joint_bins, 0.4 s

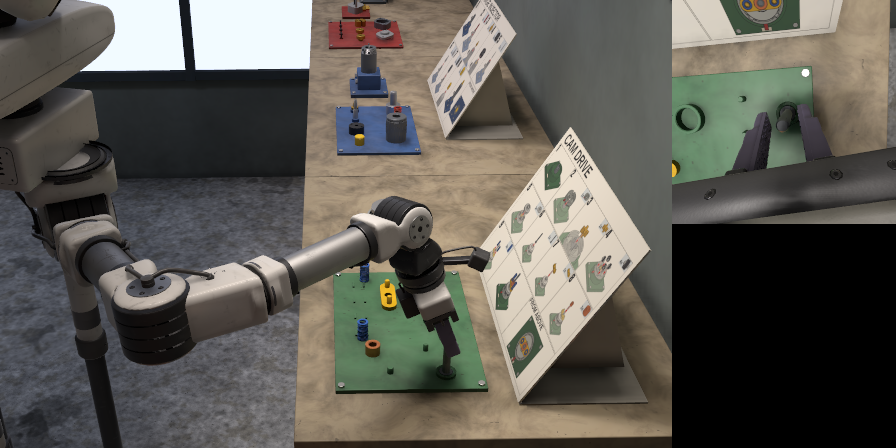R joints 50 96 -86 104 -93 74 30, 806 50 952, 31 15 -94, 41 -91 -1, 29. Torso joints 625. Base. Camera 924 -1001 1734, -23 84 -49, 97 26 -1

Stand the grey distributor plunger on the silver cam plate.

128 128 128 128 129 128 126 17 128 128 128 128
